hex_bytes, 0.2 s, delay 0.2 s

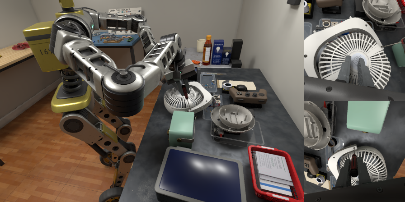R 104 368 583, 27 96 7, -95 28 -11, 14. L 108 427 702, 58 73 -35, -51 0 -86, 16. Base. Camera 1271, -5 57 82, 100 8 0

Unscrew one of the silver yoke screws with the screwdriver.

808800802800800800FEC800800800800800800D9C800800800
